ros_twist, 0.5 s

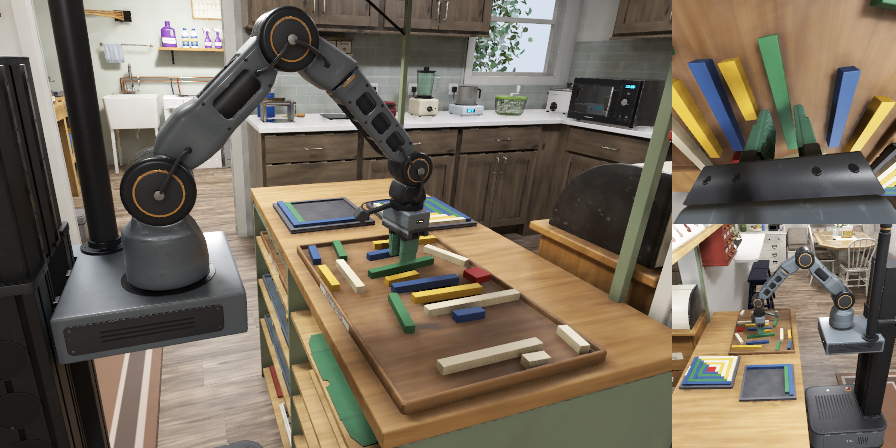R 545 -4 52, -1 0 -100, -13 99 0, 26. Base. Camera 103 -757 435, 33 88 -35, 94 -35 2

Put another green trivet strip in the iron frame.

twist: {linear: {x: 0.003, y: 0.000, z: -0.032}, angular: {x: 0.00, y: 0.00, z: 0.00}}
gripper: {position: 0.026}
cmd_vel: {linear: {x: 0.000, y: 0.000}, angular: {z: 0.000}}
